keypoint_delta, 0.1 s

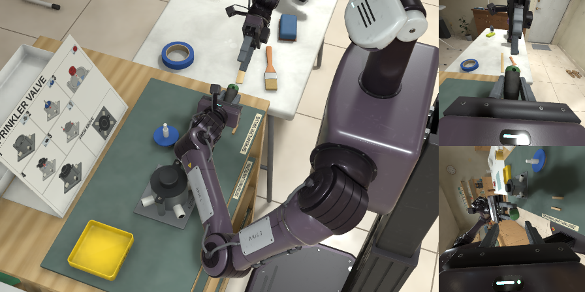R 82 1202 1147, -32 37 -87, 13 93 35, 56. L 47 1246 1057, 31 39 87, 94 0 -34, 33. Base. Camera 1434, 1 81 58, 100 -1 0

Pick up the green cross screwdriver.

R500500500 L499496498491498504510498498 B500500500
